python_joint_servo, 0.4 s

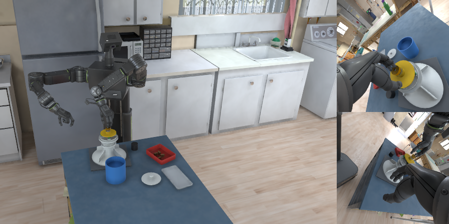R joints 97 48 -97 91 127 -70 -64, 505 -151 202, 0 0 -100, -17 98 0, 44, tips 13 11 105, 20 68 105, 6 68 105, -8 33 56, -18 33 50. L joints 134 11 -133 106 97 -76 130, 507 99 231, 0 0 -100, -63 -78 0, 39, tips 13 -13 104, 20 -65 105, 5 -65 105, -8 -34 56, -18 -33 50. Torso joints 763. Base. Camera 2196 637 1202, -89 -9 -45, -12 99 4
right.servo_j([1.692, 0.834, -1.690, 1.580, 2.223, -1.216, -1.120])
right.gripper.move(0.044)
right.move_thumb(0.013, 0.011, 0.105)
right.move_index(0.020, 0.068, 0.105)
right.move_middle(0.006, 0.068, 0.105)
right.move_ring(-0.008, 0.033, 0.056)
right.move_little(-0.018, 0.033, 0.050)
left.servo_j([2.331, 0.197, -2.321, 1.853, 1.691, -1.330, 2.275])
left.gripper.move(0.039)
left.move_thumb(0.013, -0.013, 0.104)
left.move_index(0.020, -0.065, 0.105)
left.move_middle(0.005, -0.065, 0.105)
left.move_ring(-0.008, -0.034, 0.056)
left.move_little(-0.018, -0.033, 0.050)
torso.move(0.763)
base.move(0.000, 0.000, 0.000)

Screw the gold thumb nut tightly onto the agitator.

right.servo_j([1.691, 0.835, -1.690, 1.582, 2.223, -1.216, -1.120])
left.servo_j([2.302, 0.214, -2.363, 1.844, 1.646, -1.295, 2.271])
left.move_index(0.020, -0.065, 0.106)
left.move_little(-0.017, -0.033, 0.050)
